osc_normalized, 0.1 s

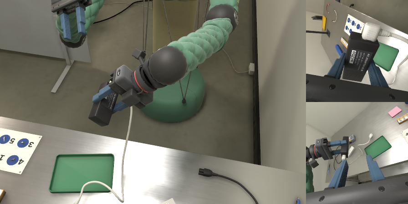R 887 -283 363, 83 21 -52, -6 -88 -46, 42. L 1063 -171 272, 6 -76 -65, -4 65 -76, 48. Camera 1550 -10 855, -65 -5 -76, -8 100 1

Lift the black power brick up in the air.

[0.022, 0.003, -0.016, 0.000, 0.000, 0.000, 0.24, -0.005, -0.065, 0.020, -0.044, 0.054, 0.081, 0.31]
